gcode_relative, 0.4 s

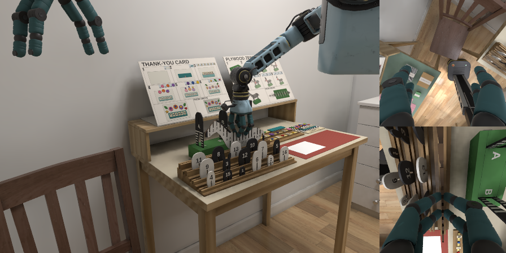R 396 -344 120, 0 0 -100, 85 -52 0, 0, tips 19 -8 131, 19 8 130, -19 8 130, -19 -8 130. L 498 319 447, 0 0 -100, 0 -100 0, 112, tips 19 66 131, 19 -66 131, -19 -66 131, -19 66 131. Base. Camera 107 634 427, 45 -85 -26, -89 -45 -4

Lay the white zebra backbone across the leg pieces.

T1 G91 G1 X46.0 Y-6.5 Z68.2 A0.3 B0.2 C0.5 S0.0
T2 G91 G1 X-0.5 Y0.1 Z0.1
